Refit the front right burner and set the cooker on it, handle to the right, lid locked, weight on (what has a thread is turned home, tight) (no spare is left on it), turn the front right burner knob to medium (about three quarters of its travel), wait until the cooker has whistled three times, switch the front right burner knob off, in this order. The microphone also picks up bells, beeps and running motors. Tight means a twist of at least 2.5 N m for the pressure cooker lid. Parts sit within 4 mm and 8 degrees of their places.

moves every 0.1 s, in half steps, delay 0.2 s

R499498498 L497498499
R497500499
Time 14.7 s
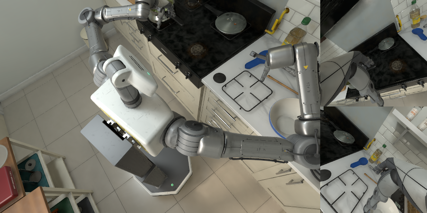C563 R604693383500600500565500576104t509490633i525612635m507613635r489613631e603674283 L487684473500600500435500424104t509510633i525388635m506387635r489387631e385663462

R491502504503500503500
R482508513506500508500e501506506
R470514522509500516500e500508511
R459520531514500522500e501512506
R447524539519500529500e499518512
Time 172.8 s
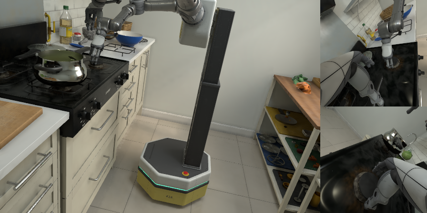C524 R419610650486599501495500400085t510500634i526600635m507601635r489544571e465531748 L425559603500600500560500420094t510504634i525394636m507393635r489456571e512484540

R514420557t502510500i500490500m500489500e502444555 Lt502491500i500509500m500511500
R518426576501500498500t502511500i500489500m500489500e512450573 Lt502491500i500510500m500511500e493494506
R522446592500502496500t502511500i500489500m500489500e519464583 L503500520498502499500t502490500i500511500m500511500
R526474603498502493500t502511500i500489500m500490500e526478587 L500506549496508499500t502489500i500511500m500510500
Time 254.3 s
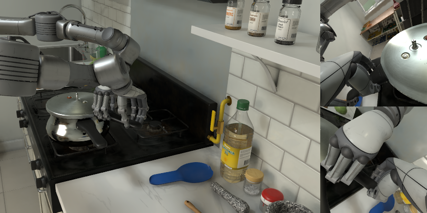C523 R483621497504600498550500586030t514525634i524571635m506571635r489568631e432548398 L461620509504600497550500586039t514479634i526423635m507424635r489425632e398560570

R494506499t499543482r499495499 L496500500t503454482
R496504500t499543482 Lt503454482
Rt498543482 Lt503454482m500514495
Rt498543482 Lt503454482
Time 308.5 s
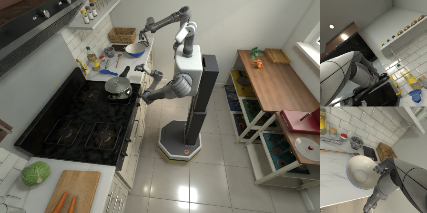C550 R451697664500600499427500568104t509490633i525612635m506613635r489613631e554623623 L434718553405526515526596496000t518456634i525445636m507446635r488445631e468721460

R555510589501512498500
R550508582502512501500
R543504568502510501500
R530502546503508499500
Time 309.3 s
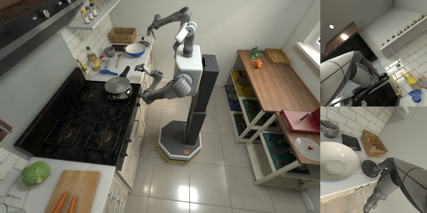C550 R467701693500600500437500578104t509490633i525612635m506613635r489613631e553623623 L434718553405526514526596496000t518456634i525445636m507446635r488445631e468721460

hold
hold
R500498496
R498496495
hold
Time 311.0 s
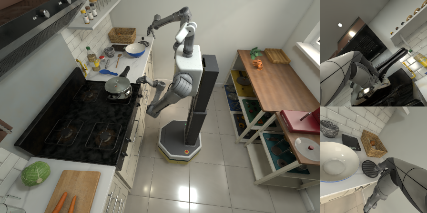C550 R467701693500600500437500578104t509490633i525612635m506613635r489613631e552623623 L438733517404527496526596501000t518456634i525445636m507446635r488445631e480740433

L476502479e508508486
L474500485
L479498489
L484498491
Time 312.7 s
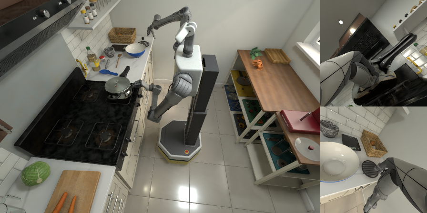C550 R467701693500600500437500578104t509490633i525612635m506613635r489613631e552623623 L428734510404526494526597502000t518455633i525445635m507446635r488445631e480741426

hold
L499498497
hold
L497498497
L496498494
hold
L497500497
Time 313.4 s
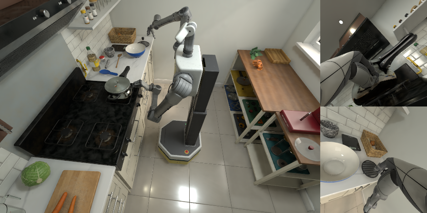C550 R467701693500600500437500578104t509490633i525612635m506613635r489613631e552623623 L428734510404526494526597502000t518455633i525445635m507446635r489446631e480741426

L497500497
hold
hold
hold
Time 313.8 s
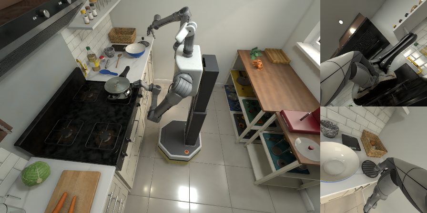C550 R467701693500600500437500578104t509490633i525612635m506613635r489613631e552623623 L427734510404526494526597502000t518455633i525445635m507446635r489445631e480741426

L502498496500500500500
hold
L501498498
hold
hold
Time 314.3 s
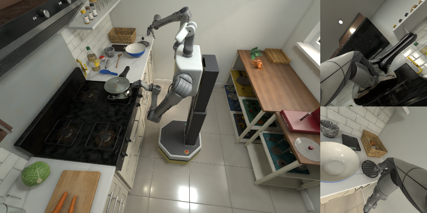C550 R467701693500600500437500578104t509490633i525612635m506613635r489613631e552623623 L427734509404526494526597502000t518455633i525445635m507446635r488445631e480741426

Rr500498500
Rr499479500
Ri501500500r499445485
Rm501500500r500438457
Rr501459444
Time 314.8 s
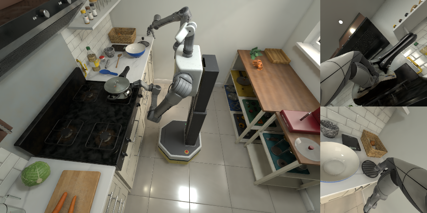C550 R467701693500600500437500578104t509490633i525612635m506613635r488598632e552623623 L427734510404526494526597502000t518455633i525445635m507446635r488445631e480741426

Rr502486459
hold
Rr500500495
Rt501504501i500496501m500498500 L505498498
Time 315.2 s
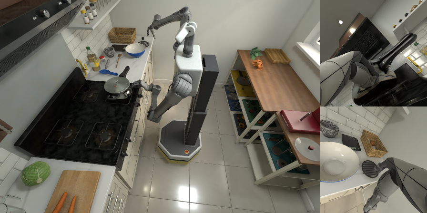C550 R467701693500600500437500578104t509490633i526612635m507613635r489543573e552623623 L427734510404526494526597502000t518455633i525445635m507446635r488445631e480741426

Rt501508501i500493501m500494500 L527498507
Rt502511501i500490500m500491500 L551498518
Rt502511500i500490500m500490500 L563498520e545518526
Rt502510500i500490500m500490500 L565498515497500501500t500498500e550520519
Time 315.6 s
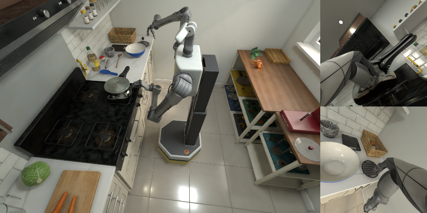C550 R467701692500600500437500578091t510498634i526604636m507607635r489544572e552623623 L432734512404526494526596502000t518455633i525445635m507446635r488445631e483742428

Rt501504500i500496500m500490500 L562498496488502503500t499504501i500496501m500493501r500493501
Rt501504500i500496500m500495500 L556498476480506507500t497516501i501485501m500486501r500487501
Rt501504500i500497500m500495500 L539500449473510508500t496523500i501477500m500478500r500476500
Ri500496500 L524500430466510507500t497520500i499481500m500484499r500482499
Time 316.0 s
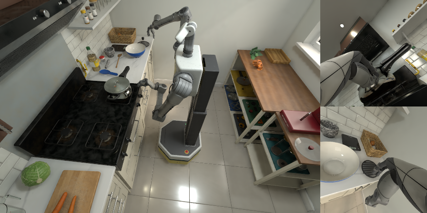C550 R467701693500600500437500578072t511507634i526596636m507595635r489544572e552623623 L446734512403523494524597493005t517461634i525440636m507439636r488438632e490746426

Rt500508500i500497500m500495500r500500499 L516498422464510508500i499487499m500486499r500487499
Rt500501500i500500499m500499500 L516496422465512511500e467478399
Rt500499500i500499500 L515498424465512511500e466470401
L515498424466510509500e473464401
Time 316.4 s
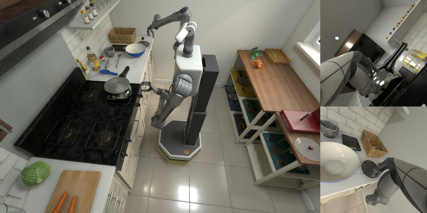C550 R467701692500600500437500578062t512513634i525592635m507591635r489544571e552624623 L450733496401516497516593466045t514480634i525419635m507420635r488418631e485743404

Rr500500501 L516498422466510509500e476460403
Rt500499500 L518498423465510511500e478454404
L516496422465510511500e482446405
Ri500501500 L516496422464510508500e484438406
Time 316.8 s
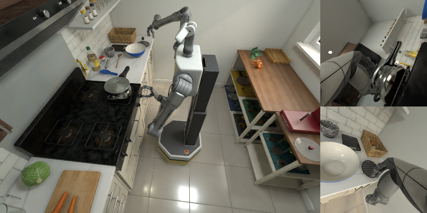C550 R467701693500600500437500578064t512511634i525591636m507592635r489543571e552624623 L453733482401511501508583444046t513481634i525418635m507418635r488417631e479734382

L515498424464510508500
L515498424465512511500
L516498422466512509500
L516496422466510509500e497416420
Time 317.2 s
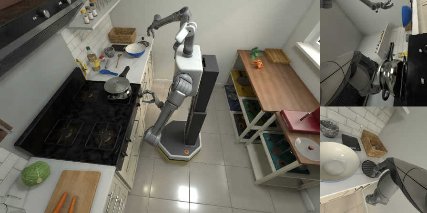C550 R467701692500600500437500578065t512510634i525592636m507592635r489544572e552624623 L456732466400505508497565424046t513481634i525418635m507418635r488417631e477720361

L515496424466510509500e498410428
L515498424465510511500e506408431
L514498421465510511500e511402433
L514496421466510509500
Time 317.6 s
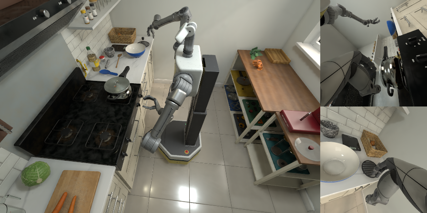C550 R467701692500600500437500578065t512510634i525592636m507592635r489544572e552623623 L460731450401501516486542410046t513481634i525418635m507418635r488417631e478700344

L516496422464510508500
L514496426466510509500
L512496436471510507500
L510498450478508506500
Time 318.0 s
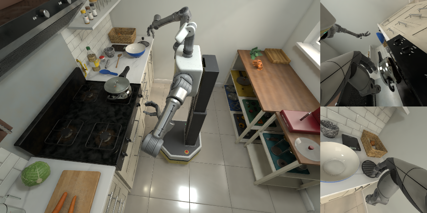C550 R467701692500600500437500578065t512510634i525592636m507592635r489544572e552624623 L463731433403500523477514404046t513481634i525418635m507418635r488417631e483678332

L505498472488504503500
L500500489
hold
hold
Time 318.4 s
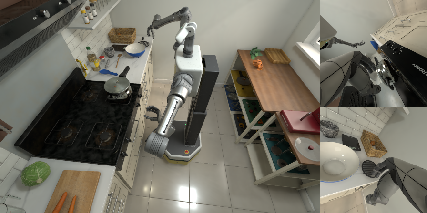C550 R467701692500600500437500578065t512510634i525592636m507592635r489544572e552624623 L465730425404500528472500404046t513481634i525418635m507418635r488417631e487668328

hold
B500495501
B500487503
L504498502 B500478506
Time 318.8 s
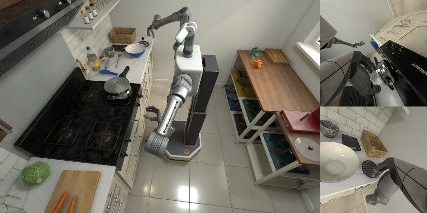C550 R467701692500600500437500578065t512510634i525592636m507592635r489544572e552624624 L465731425404500528472500404046t513481634i525418635m507418635r488417631e487668329

B500470507
B499462509
B499454511
B500448513
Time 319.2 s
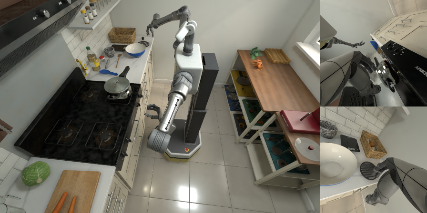C550 R464701701500600500436500577065t512510634i525592636m507592635r489544572e550624636 L467731434404500526474501404046t513481634i525418635m507418635r488417631e492668340

B500443514
B500439515
B500437515
B500435516
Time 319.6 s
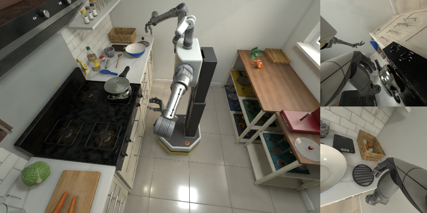C550 R457701721500600500433500574065t512510634i525592636m507592635r489544572e546624660 L471731454403500522478500403046t513481634i525418635m507418635r488417631e500668362

B500435516
B500436516
B500439515
B499442514
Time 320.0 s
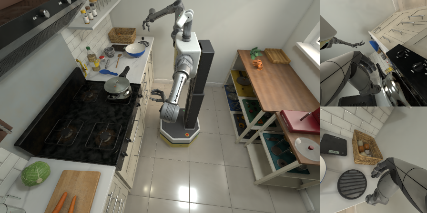C550 R448701744500600500430500571065t512510634i525592636m507592635r489544572e540624688 L475730478402500518482500402046t513481634i525418635m507418635r488417631e508668388

B499447513
B500453511
B500460509
B500468508
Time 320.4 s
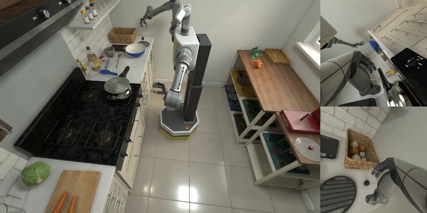C550 R440701764500600500427500568065t512510634i525592636m507592635r489544572e534624711 L477730500401500513487500401046t513481634i525418635m507418635r488417631e514668409

B500476506
B500485504
hold
hold
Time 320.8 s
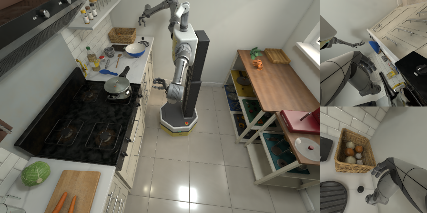C550 R435701775500600500425500566065t512510634i525592636m507592635r489544572e531624721 L478730511401500511489500401046t513481634i525418635m507418635r488417631e517668419

hold
hold
hold
hold
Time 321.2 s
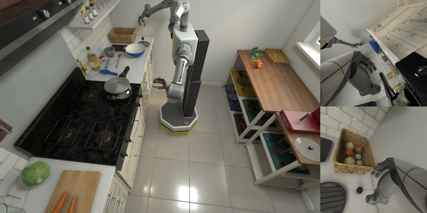C550 R434700774500600500425500566065t512510634i525592636m507592635r489544572e530624721 L478731510401500511489500401046t513481634i525418635m507418635r488417631e517668419

hold
hold
hold
hold
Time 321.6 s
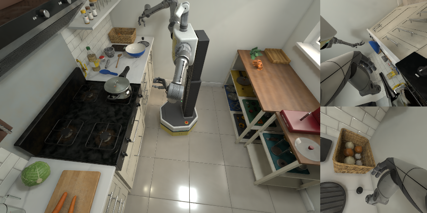C550 R434701775500600500425500566065t512510634i525592636m507592635r489544572e530624721 L478730511401500511489500401046t513481634i525418635m507418635r488417631e517668420

R499526506t500502500i500499500m500498500
R496558515t500503500m500499500r500500499
R493580521t500510500i500496500m500496500r500500498
R494592524t500501500i500501500m500499500r501500500
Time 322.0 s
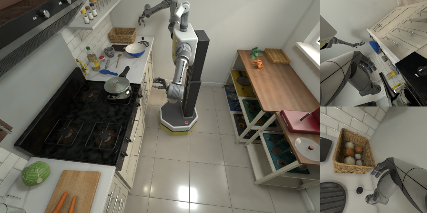C550 R434705776500600500425500566064t512511634i525591636m507591635r489544572e527626722 L478731511401500511489500401046t513481634i525418635m507418635r488417631e517668420

R493594525t500498500i500499500r500500501
R494590524r500500501
R496576520
R498558514
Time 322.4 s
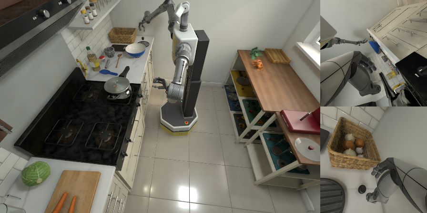C550 R432728782501600500425501566060t512513634i525590636m507589635r489544572e517635723 L478731511401500511489500401046t513481634i525418635m507418635r488417631e517668420

R499530508
hold
hold
hold
